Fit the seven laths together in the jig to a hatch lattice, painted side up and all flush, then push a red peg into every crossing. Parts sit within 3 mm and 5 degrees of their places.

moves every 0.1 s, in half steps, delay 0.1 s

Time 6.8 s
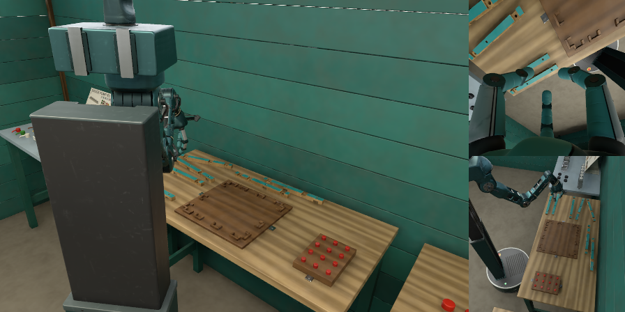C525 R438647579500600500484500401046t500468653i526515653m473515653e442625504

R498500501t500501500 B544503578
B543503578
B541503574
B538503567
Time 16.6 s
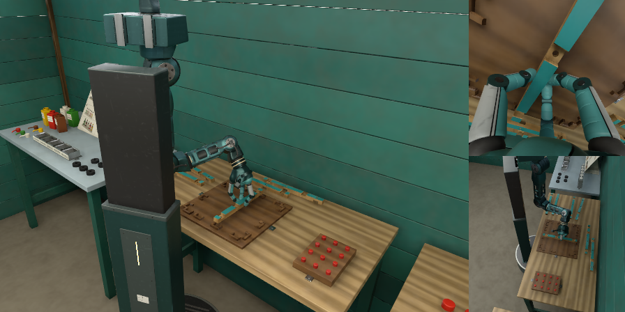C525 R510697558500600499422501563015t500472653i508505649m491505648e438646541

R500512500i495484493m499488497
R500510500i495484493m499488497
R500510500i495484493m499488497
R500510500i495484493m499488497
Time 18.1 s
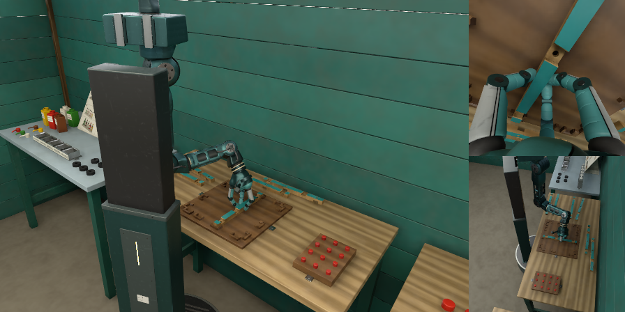C525 R511702558501600499423501563015t500472653i508505649m491505648e438646541

R507506497t500499500i501501500m498501500
R508504494t500499499i502501500m497502500
R508502494t500498499i502501500
R508502494t500492500i512507502m487507503
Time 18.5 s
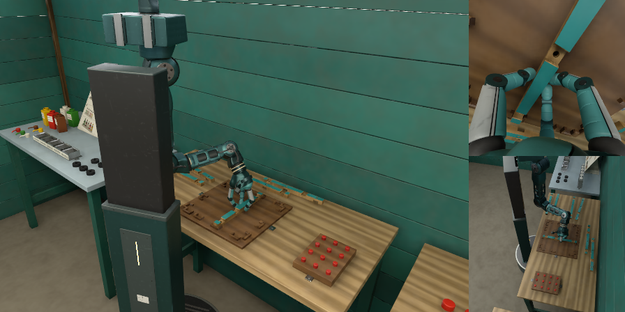C525 R511702558500600499423501563019t500470652i510506649m489506648e438646541

Rt500492500i519511502m483510504
R506492495t500492500i521512502m481511504
R502472499t500495500i517510501m485509503
R502450508500498500500t500501500i504502501m496502501
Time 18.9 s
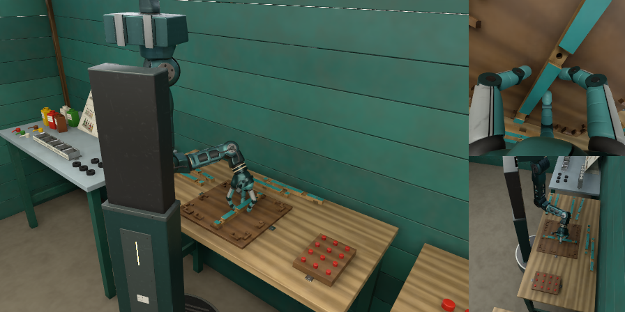C525 R512700557500600499423501563056t500461652i531518652m470517652e438646541

R507438523500494500500t500505501i497498501m502499501
R516444550501488502500t500507500m505497500
R530466585501478502500t500506500i496498500
R541488611500470500500
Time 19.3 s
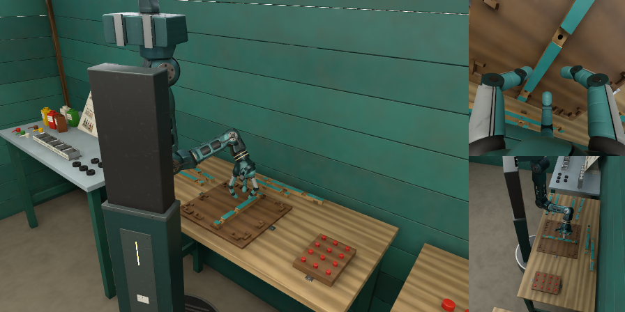C525 R514690565500600499419501558050t500466653i529517653m472516653e442646543

R543498621500468500500
R542500622501468502500
R542500622503468501500
R541504620502470499500
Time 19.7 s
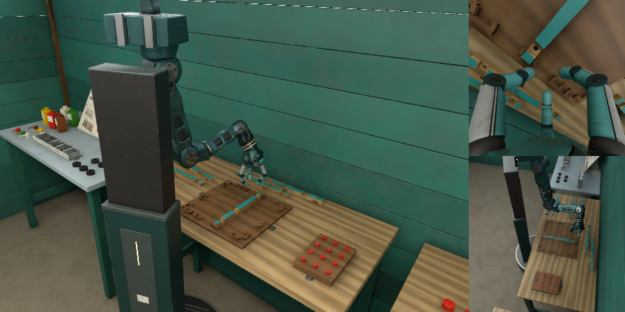C525 R523689590500600499407500537047t500469652i528516652m473516653e455644554

R541512616502470499500
R535526599502474499500
R523544566502482499500
R511544532504490498500
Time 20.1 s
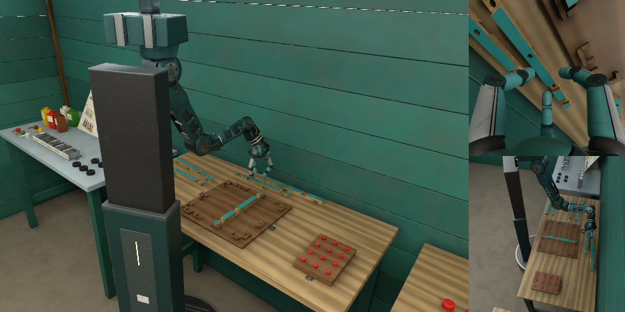C525 R531693613500600498402500518046t500469652i527516652m473516653e467637568

R503524510
R500506500
hold
hold
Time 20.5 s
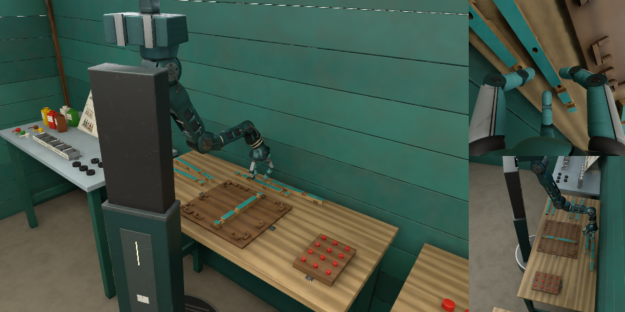C525 R532697615500600500401500515046t500469652i527516652m473516653e468636571

hold
R500518500t500502500i498499500m502499500
R500534500t500505500i496498500m505497500
R500536500
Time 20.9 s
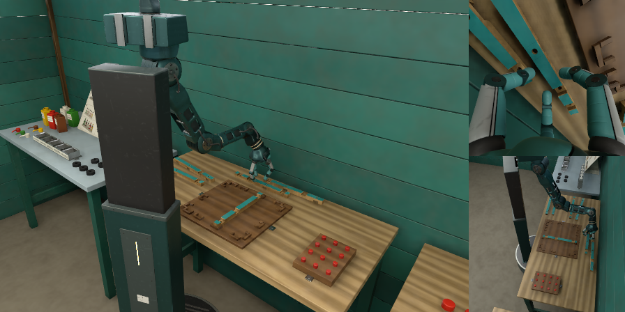C525 R532700615500600500401500516045t500470652i527515652m473515653e468636571

R500526500t500505500i496498500m505497500
R500514500t500505500i496498500m505497500
Rt500505500i496498500m505497500
Rt500505500i496498500m505497500
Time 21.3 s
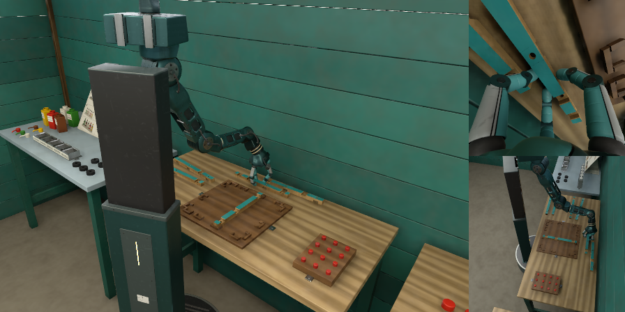C525 R532705615501600500401501516031t500477652i522513653m480512653e469635571

Rt500505500i500500499m505497500
Rt500505500i500500499m500500499
Rt500506500
Rt500506500
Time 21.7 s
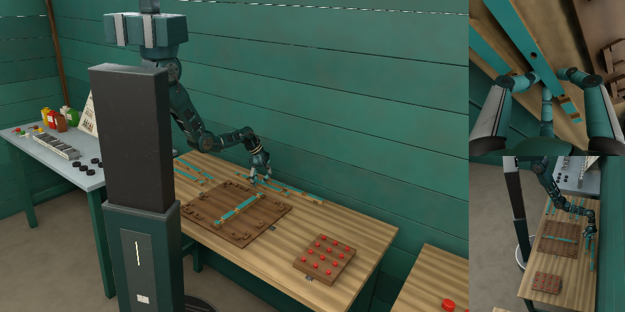C525 R532705615501600500401501516028t500481653i523513652m482510653e469635571

Rt500506499i499500500
Rt500507499
Rt500507499i499500500
Rt500508496i489494495m509495496
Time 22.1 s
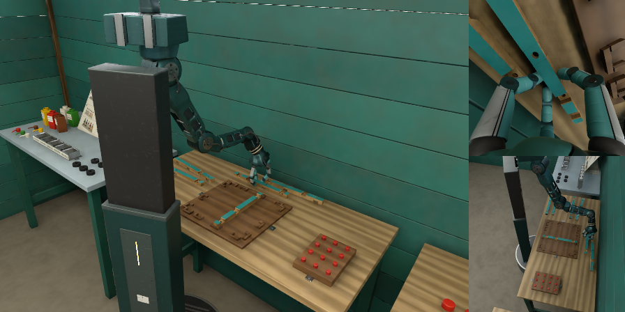C525 R532705615501600500401501516026t500486653i525514653m481511652e469635571

Rt500514491i478488489m518489490
Rt500512492i479488490m516491491
Rt500503499i494497498m499500500
Rt500497503i501501501m490506505
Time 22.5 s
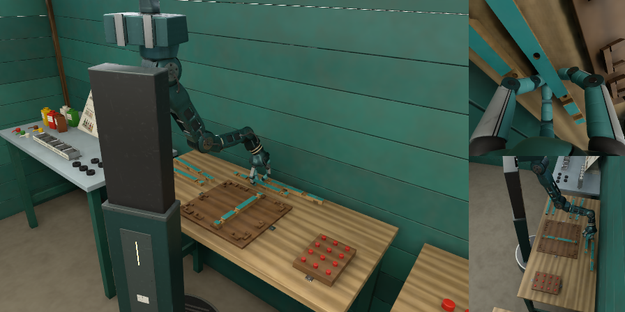C525 R532705615501600500401501516016t500490651i525514653m491505647e469635571

Rt500496503i502501501m489506505
Rt500496501i502501500m491505503
Rt500496500i502501500m494503501
Rt500492500i505503500m493504501
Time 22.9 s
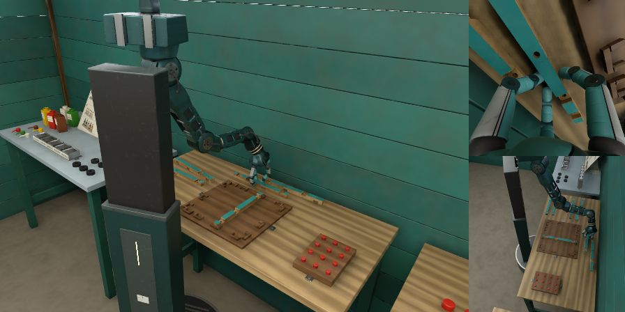C525 R532705615501600500401501515028t500486653i527515653m481511652e469635571

Rt500483500i509505500m489506501
Ri506504499m492505500
Rt500490499i502501499m496502500
Ri498499499
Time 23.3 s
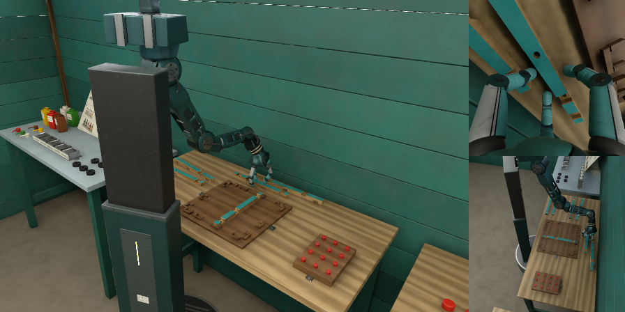C525 R532705615501600500401501516052t500470653i534519653m471517652e469635571

Ri497498500m502499500
Ri496498500
Ri496498500
R500498500i496498500
